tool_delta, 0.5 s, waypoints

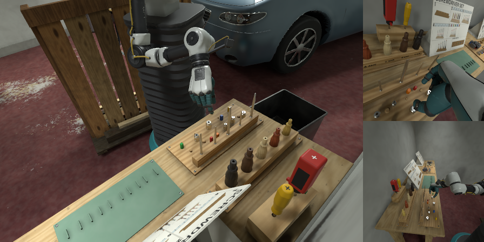R 66 467 571, 25 97 -6, -24 0 -97, 25, tips 15 19 125, 15 74 126, 6 43 74, -10 40 66, -21 39 60. Base. Camera 598, -6 68 73, 100 9 0

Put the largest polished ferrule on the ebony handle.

R457485555500485499499t500500500i500500500m500500500r500500500l500500500 B500500500
